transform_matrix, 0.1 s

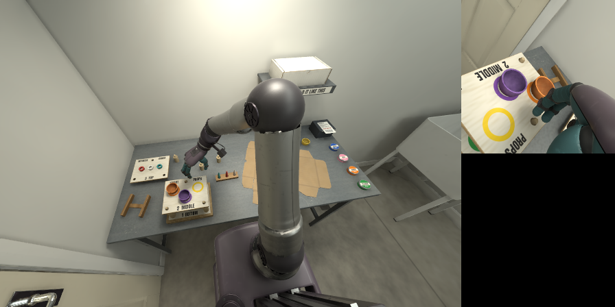R 419 224 189, 0 2 -100, -35 94 2, 64, tips 15 7 124, 23 86 126, 7 86 126, -10 40 65, -22 40 58. Base. Camera 17 141 787, 62 -11 -78, -17 -98 0
matrix: -0.935 -0.354 -0.005 0.419 -0.354 0.935 0.018 0.224 -0.002 0.019 -1.000 0.189; gripper: 0.064; thumb: 0.015 0.007 0.124; index: 0.023 0.086 0.126; middle: 0.007 0.086 0.126; ring: -0.010 0.040 0.065; little: -0.022 0.040 0.058
base: 0.000 0.000 0.000

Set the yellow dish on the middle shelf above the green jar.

matrix: -0.989 -0.147 -0.005 0.443 -0.147 0.989 0.009 0.146 0.004 0.009 -1.000 0.192; gripper: 0.063; thumb: 0.015 0.008 0.124; middle: 0.007 0.087 0.126; ring: -0.010 0.040 0.066
